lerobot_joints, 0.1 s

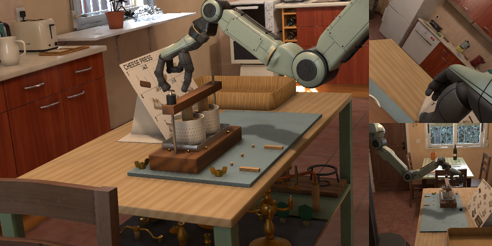R joints 18 37 85 10 -81 -18, 778 -177 210, 9 -7 -99, 100 1 9, 38, tips 19 28 149, 31 85 150, 8 85 150, -13 48 79. Torso joints 666. Base. Camera 87 1520 574, 36 -90 -25, -93 -35 -8
{"j1.pos": 18.2, "j2.pos": 36.8, "j3.pos": 85.5, "j4.pos": 9.7, "j5.pos": -80.7, "j6.pos": -18.1, "grip.pos": 33, "thumb_x.pos": 19.4, "thumb_y.pos": 27.5, "thumb_z.pos": 148.6, "index_x.pos": 30.6, "index_y.pos": 85.0, "index_z.pos": 150.0, "middle_x.pos": 7.9, "middle_y.pos": 85.0, "middle_z.pos": 150.0, "ring_x.pos": -13.4, "ring_y.pos": 48.3, "ring_z.pos": 79.4, "t1.pos": 666.0, "forward.pos": 0.0, "left.pos": 0.0, "turn_left.pos": 0.0}

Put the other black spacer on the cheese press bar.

{"j1.pos": 22.7, "j2.pos": 37.8, "j3.pos": 78.1, "j4.pos": 14.8, "j5.pos": -73.7, "j6.pos": -27.5, "grip.pos": 33, "thumb_x.pos": 19.5, "thumb_y.pos": 26.8, "thumb_z.pos": 148.6, "index_x.pos": 30.5, "index_y.pos": 84.9, "index_z.pos": 150.0, "middle_x.pos": 7.8, "middle_y.pos": 85.0, "middle_z.pos": 150.0, "ring_x.pos": -13.4, "ring_y.pos": 48.3, "ring_z.pos": 79.5, "t1.pos": 666.0, "forward.pos": 0.0, "left.pos": 0.0, "turn_left.pos": 0.0}
